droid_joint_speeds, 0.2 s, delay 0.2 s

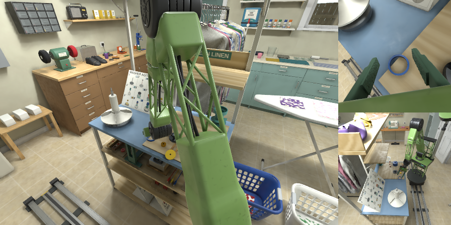R joints -5 31 141 0 -42 0, 741 65 66, 75 7 -65, 9 -100 0, 74. Torso joints 566. Base. Head -17 33. Camera 24 169 667, 80 -25 -55, -29 -96 0

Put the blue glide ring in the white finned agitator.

[0.00, 0.15, 0.02, 0.00, -0.16, 0.00, 0.37, 0.000, 0.000, 0.000, 0.00, 0.00, 0.00]
